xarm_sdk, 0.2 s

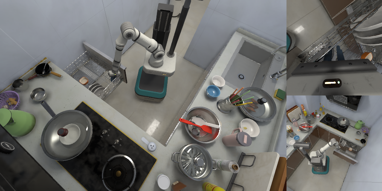R 320 -432 618, 36 -25 -90, 50 -76 41, 15. Base. Camera 979 -21 1857, -40 -4 -92, -17 98 3
arm.set_servo_cartesian([319.6, -431.8, 618.0, 155.3, -8.3, 37.2])
arm.set_gripper_position(114)
base.move(0.0, 0.0, 0.0)

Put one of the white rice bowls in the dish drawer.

arm.set_servo_cartesian([312.2, -426.6, 645.0, 155.1, -8.3, 37.3])
arm.set_gripper_position(112)
base.move(0.2, 0.0, 0.0)
